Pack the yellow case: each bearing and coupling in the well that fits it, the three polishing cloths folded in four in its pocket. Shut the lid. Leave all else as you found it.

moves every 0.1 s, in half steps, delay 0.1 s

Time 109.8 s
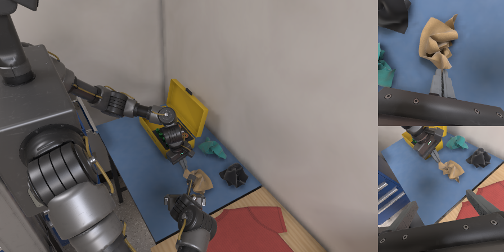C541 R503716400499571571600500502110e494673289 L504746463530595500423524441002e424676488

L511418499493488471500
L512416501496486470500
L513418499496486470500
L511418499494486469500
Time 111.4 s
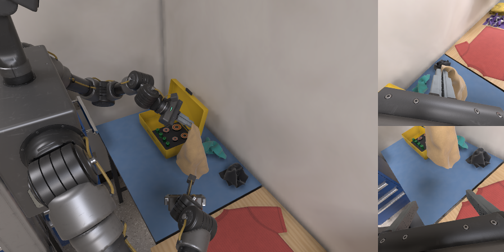C541 R503716400499571571600500502110e495673289 L509678462583556494468539414002e411673503

L502448501491496489500
L502460501494496492500
L502476501495498495500
hold
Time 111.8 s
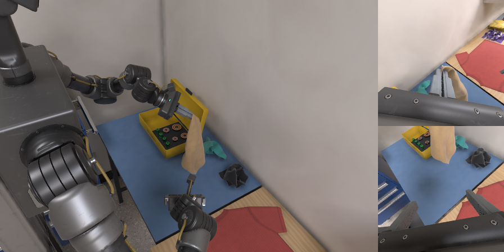C541 R503716400499571571600500502110e495673289 L510670463586551494472537411002e413671504

hold
hold
hold
hold
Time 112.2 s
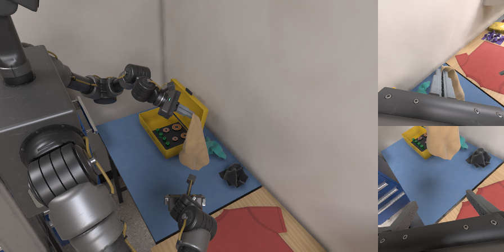C541 R503716400499571571600500502110e495673289 L510670463586550494473536411002e412671504

hold
hold
hold
hold
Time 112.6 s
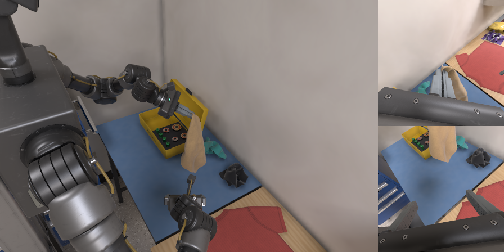C541 R503716400499571571600500502110e495673289 L510670463586550494472536411002e412671504

hold
hold
hold
hold
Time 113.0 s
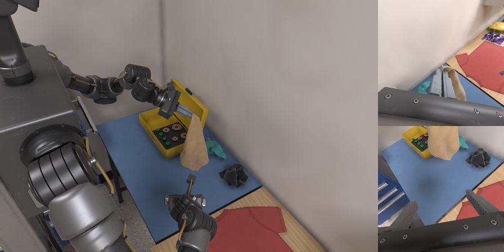C541 R503716400499571571600500502110e495673289 L510670463586550494472536411002e412671504

hold
hold
hold
hold
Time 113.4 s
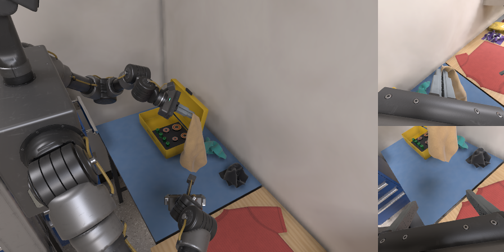C541 R503716400499571571600500502110e495673289 L510670463586550494472536411002e412671504

hold
hold
hold
hold
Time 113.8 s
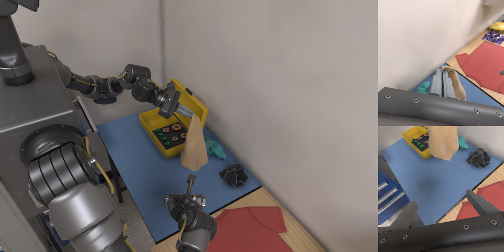C541 R503716400499571571600500502110e495673289 L510670463586550494472536411002e412671504

hold
hold
hold
hold
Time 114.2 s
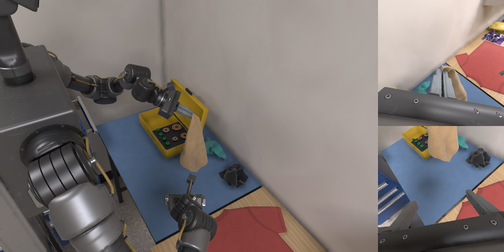C541 R503716400499571571600500502110e495673289 L510670463586550494472536411002e412671504

hold
hold
hold
hold
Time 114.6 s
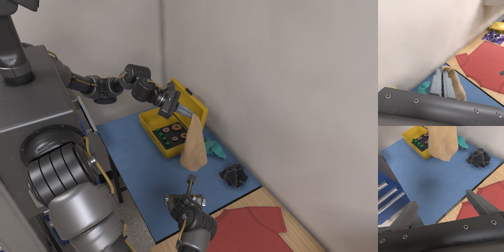C541 R503716400499571571600500502110e495673289 L510670463586550494472536411002e412671504

hold
hold
hold
hold
